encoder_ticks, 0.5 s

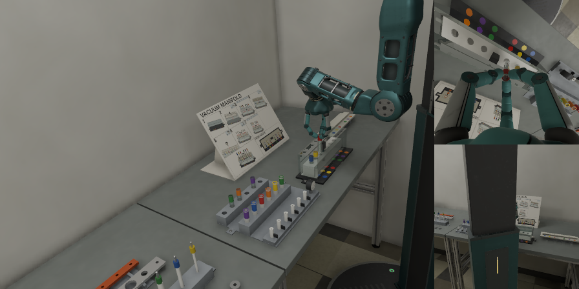R joints 46 -6 115 -40 -101 -107, 212 -238 139, 0 0 -100, 65 76 0, 11, tips 0 -16 151, 11 6 150, -11 6 150. Torso joints 828. Base. Camera 539 899 674, 5 -91 -41, -99 2 -15
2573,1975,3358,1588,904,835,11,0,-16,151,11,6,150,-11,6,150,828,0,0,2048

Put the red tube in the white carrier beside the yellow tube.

2559,1976,3339,1571,908,852,0,0,-6,146,3,-3,144,-2,-3,144,828,0,0,2048
